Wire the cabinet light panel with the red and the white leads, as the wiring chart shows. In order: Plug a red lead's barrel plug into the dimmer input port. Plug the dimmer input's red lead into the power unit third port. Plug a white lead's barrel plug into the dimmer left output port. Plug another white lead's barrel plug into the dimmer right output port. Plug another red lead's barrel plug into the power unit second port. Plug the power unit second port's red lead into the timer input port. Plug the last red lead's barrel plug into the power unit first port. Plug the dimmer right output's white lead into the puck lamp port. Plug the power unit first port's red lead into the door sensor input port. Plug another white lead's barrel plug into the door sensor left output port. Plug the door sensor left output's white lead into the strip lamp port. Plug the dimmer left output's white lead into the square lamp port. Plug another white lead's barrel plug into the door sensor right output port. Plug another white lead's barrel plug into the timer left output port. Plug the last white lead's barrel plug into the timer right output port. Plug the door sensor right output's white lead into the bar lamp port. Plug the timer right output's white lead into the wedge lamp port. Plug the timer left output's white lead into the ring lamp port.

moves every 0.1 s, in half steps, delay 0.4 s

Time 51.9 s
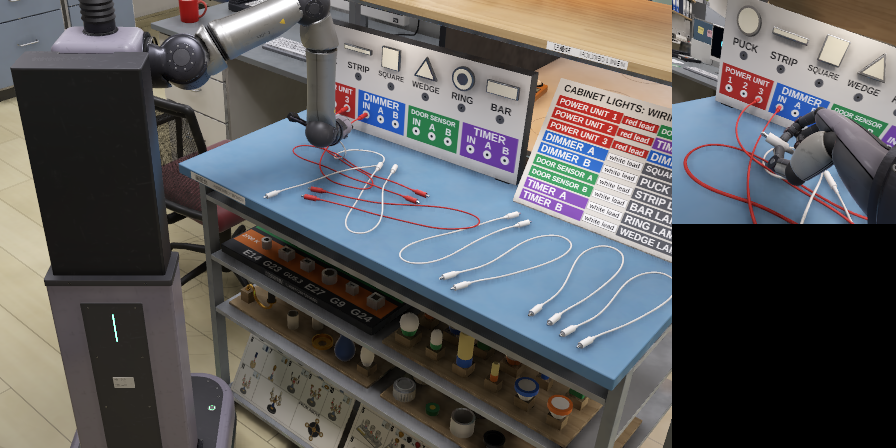C531 R498714711484577562572466561001t515529590i515547591m505538552r492536547e484617666

R539502540488578514500
R537502540489578515500
R538504541489578518500
R535506541492578518500
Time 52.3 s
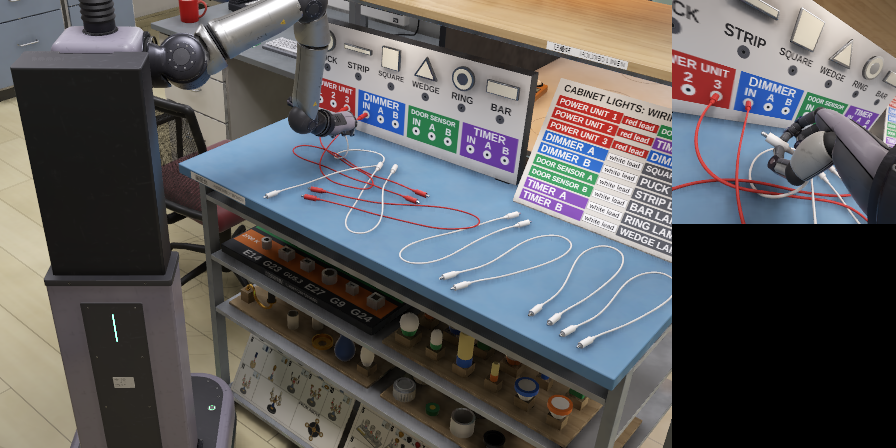C531 R505714717510579560592469525001t515529590i515547591m505538552r492535547e483616668

R535506541495578518500
R532506538496572517500
R528508534498564513500
R524510529500552508500
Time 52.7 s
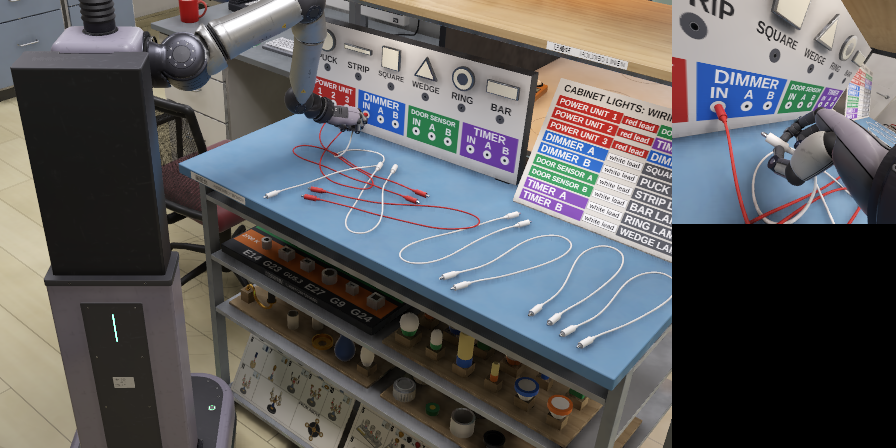C531 R513715724527584547596478485001t515529590i515547591m505538552r492535547e482618673

R520510525500538506500
R516508520500524503500
R514506515
R508504509
